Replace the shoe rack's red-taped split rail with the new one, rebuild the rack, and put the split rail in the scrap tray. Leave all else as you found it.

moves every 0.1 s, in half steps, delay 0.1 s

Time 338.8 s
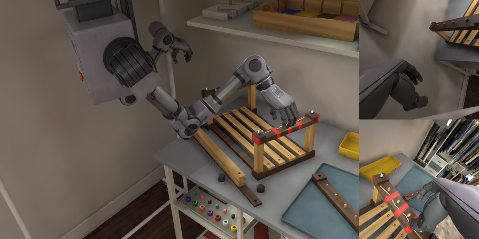C533 R575671505507600503569497427051t515514624i523580625m505581625r486581622l465581609e487666505 L483662641491593537403500475039t515480624i523427626m505426625r487427621l466426610e419676593

R515508516506534491500
R515510516506532491500
R513510513504528491500
R508512508503520495500
R505514505503510497500
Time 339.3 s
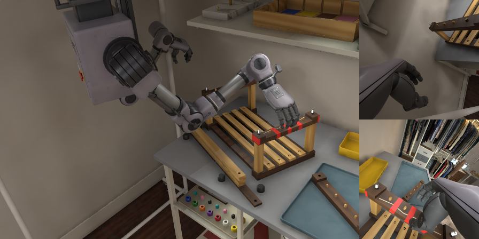C533 R579674509516599504545496411051t515514624i523580625m505581625r486581622l465581609e490663509 L483662641491593536403500475039t515480624i523427626m505426625r487427621l466426610e419676593

R502510500500504498500
R500506500
hold
hold
hold
R498508500i500499500m500499500r500499500l500499500
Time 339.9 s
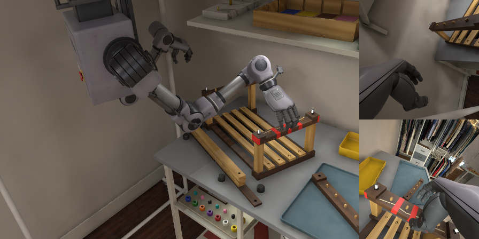C533 R580676509518598504542497409051t515514624i523580625m505581625r486581622l465581609e490663509 L483662641491593536403500475039t515480624i523427626m505426625r487427621l466426610e419676593

R498516502
R498526502r500499500
R500530502
R500530500
R498522500t500501500i500498500m500499500r500498500l501497500
